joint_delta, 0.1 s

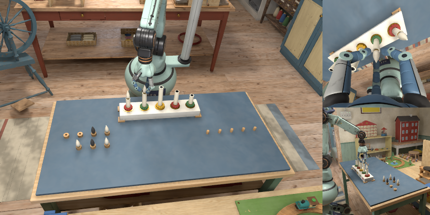R joints 18 -11 123 4 57 131, 300 -92 176, 1 0 -100, -87 -49 -1, 28, tips 0 -22 146, 19 11 146, -19 11 147. Torso joints 162. Base. Camera 1191 -202 913, -71 16 -69, 16 99 6

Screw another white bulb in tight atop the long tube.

R507485467500549461505t500497500i502502500m497501500
